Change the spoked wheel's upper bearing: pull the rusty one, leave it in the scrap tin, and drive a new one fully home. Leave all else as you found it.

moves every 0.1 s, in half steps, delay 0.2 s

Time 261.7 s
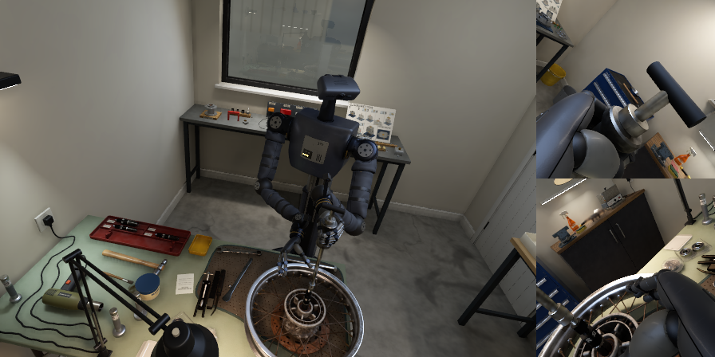C533 R555735447538543418409500459096t515488623i521604625m504606626r488607622l472603603e518721565 L560658415442507419418500558000t516458621i519449622m505452620r488451619l474438610e618712495

Lt505464477l500507498
hold
hold
Lt505464478l500505499
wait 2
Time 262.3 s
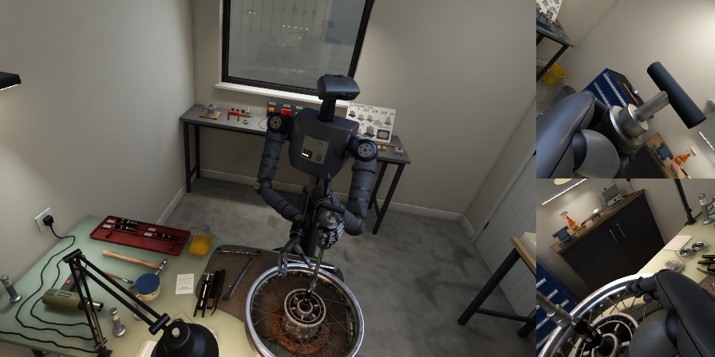C533 R555735447538543418409500459096t515488623i521604625m504606626r488607622l472603603e518721565 L560658415442507419418500558000t516458620i519449622m505452620r488451619l474438609e618712495

hold
Ll500505499
hold
hold
hold
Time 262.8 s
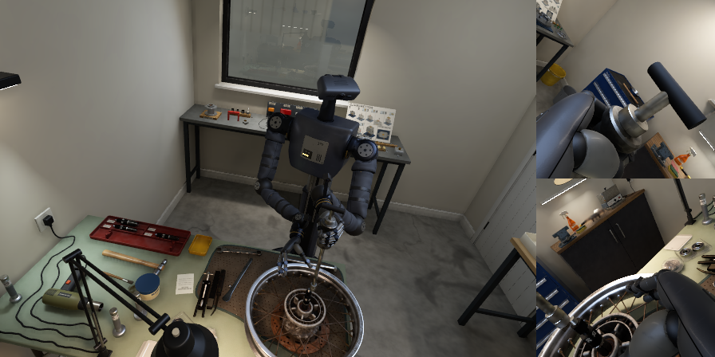C533 R555735447538543418409500459096t515488623i521604625m504606626r488607622l472603603e518721565 L560658415442507419418500558000t516458621i519449622m505452620r488451620l474437609e618712495

Ll500504499
L502492506503500497500
hold
hold
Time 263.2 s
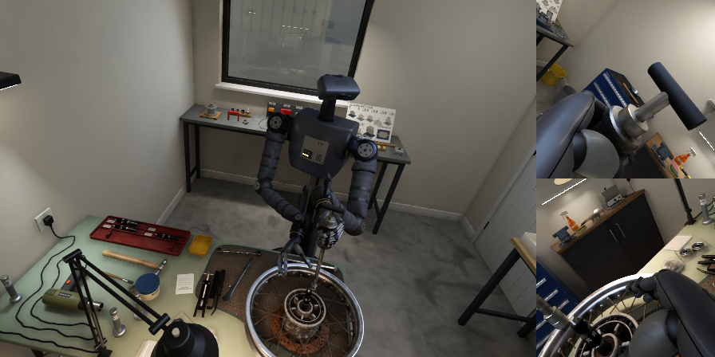C533 R555735447538543418409500459096t515488623i521604625m504606626r488607622l472603603e518721565 L560658415442507419418500558000t515458620i519449622m505452620r488451620l474436609e618712495

Lr500502499l500503500
hold
hold
hold
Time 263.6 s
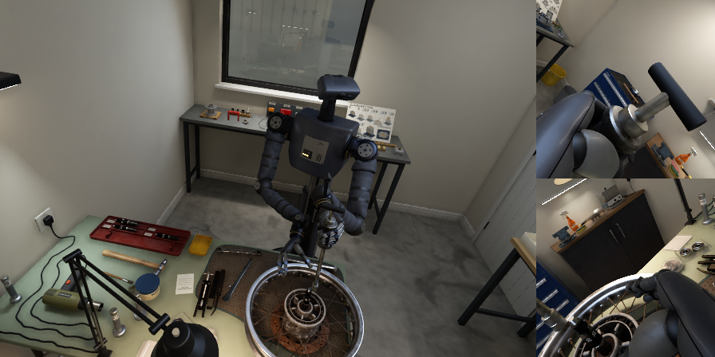C533 R555735447538543418409500459096t515488623i521604625m504606626r488607622l472603603e518721565 L560658415442507419418500558000t515458620i519449622m505452620r488451620l474436609e618712495

hold
hold
hold
hold
hold
hold
hold
hold
hold
hold
hold
hold
Lt507465479r500502499
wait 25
Lr501503499l501504499
hold
hold
hold
Ll500502500
hold
hold
hold
Ri501501500r500484501l500497502
Ri502501500m501500500r500456492l502470506
Ri503501500m502500500r501437465l506443491
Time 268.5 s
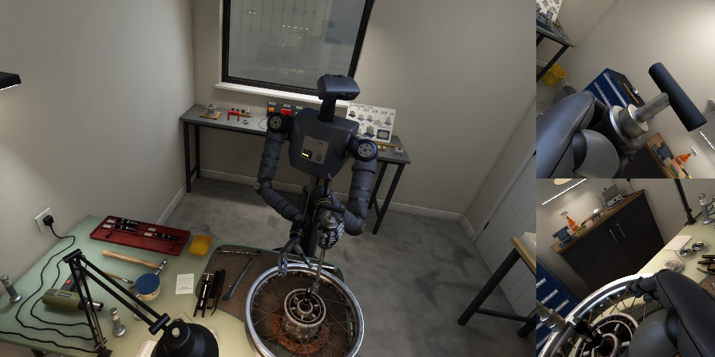C533 R555735447538543418409500459096t515488623i521604625m504606626r488607622l472603603e518721565 L560658415442507419418500558000t515457620i520449622m505452620r489452619l475435609e618712495

Ri502501500r502451448l507441462
Rr502477457l504466453
Rl501491468 Lt507466479i500518491
Rl500501487 Lt507467479i500517492
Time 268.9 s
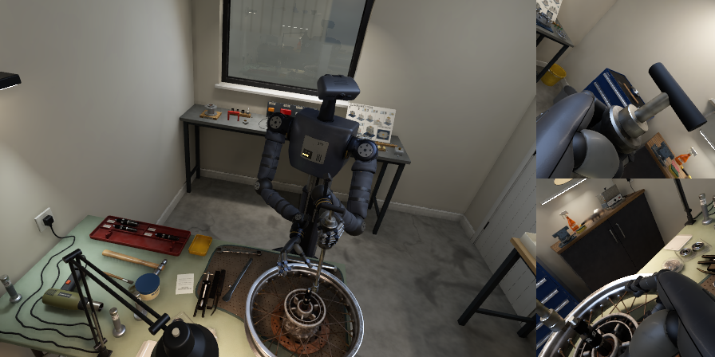C533 R555735447538543418409500459096t515488623i524605624m506606626r489543591l478547595e518721565 L560658415442507419418500558000t515457620i520449622m505452620r489452619l475435609e618712495

Rr500500498l500501496 Li500517491r500503498l501503500
Rr500500498l500501497 Li500518491
Rr500500498 Li500518490
Rr500500498 Lr500502499
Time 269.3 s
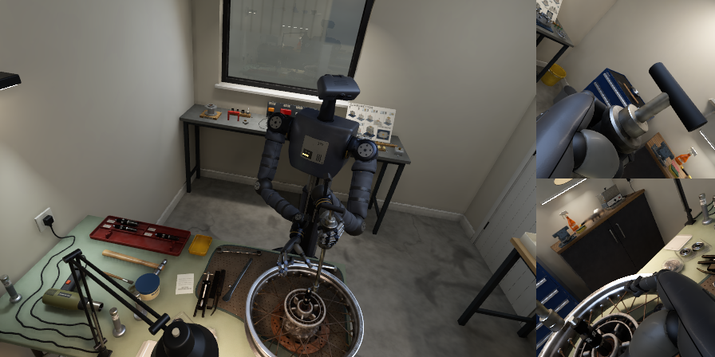C533 R555735447538543418409500459096t515488623i524605625m506606626r490539570l479538561e518721565 L560658415442507419418500558000t516457620i520449623m505452620r489452619l475434609e618712495

R501494502t500513502i500491501m500492500r500501498 L499490504l501503499
R504492499t500516502i500487501m500488500e494492489 L499486504t507466480i501519491
R510488491t500515501i500488500m500489500e492484477 L500484506
R514482485t500510500i500490500m500489500e493478466
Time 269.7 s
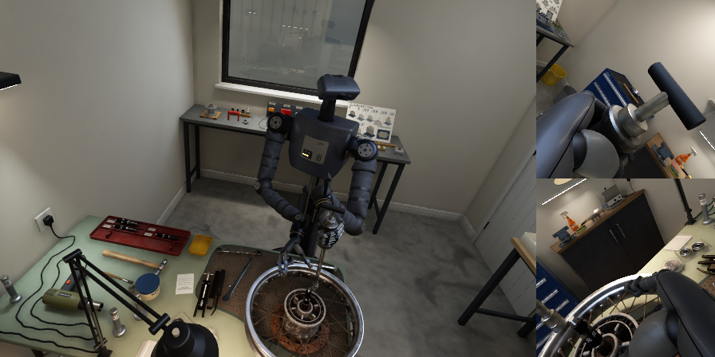C533 R555735447538543418409500459096t515490624i524603625m506605626r490539567l478539560e518721565 L560658415442507419418500558000t515457620i519448622m505452620r488452618l474435609e618712495

R520476477t500509500i500489500m500489500e495472460 Li501521490m500502499l501502500
R522472472t500505500i500490500m500488500e501466453
R525470468t500504500i500497500m500495500e505462452
R525470468i500497500m500495500e507460451
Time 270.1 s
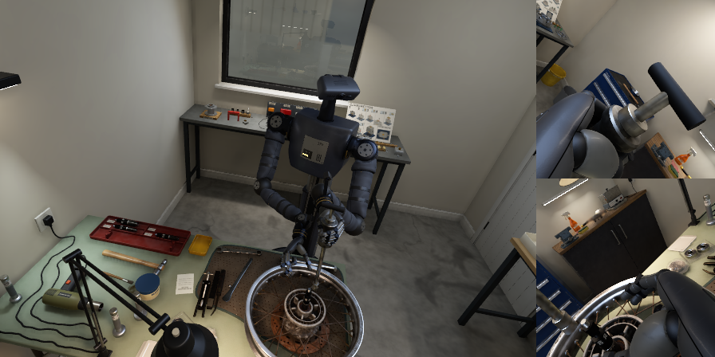C533 R558732443538542418409500459066t515508625i523587626m506590626r490540566l478539560e517716558 L560657415442507419418500558000t515457620i519448623m505452620r488452618l474435609e617711494

R522470472e506460456
R519472475t500498500i500500499m500499500e506460462
R515480482t500504499i500498499m500497499r500500499e504466469
R510486491t500502500i501500500m500499500r500500499e501476478
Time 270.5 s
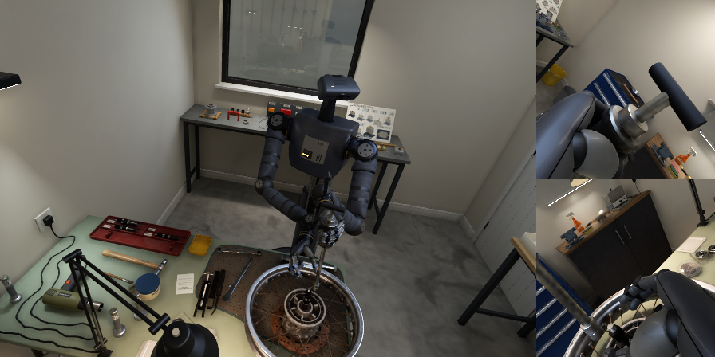C533 R564726435538542418409500459055t515511625i523581626m506582626r490540566l478539560e518707547 L560657415442507419418500558000t515457620i519448623m505452620r488452618l474434609e617711494

R505490496t500504499i500497500m500497499e500486487
Rt499500500i500500501m501500500r500500501
Rr500500501
Rt500499500i500501500m500501500
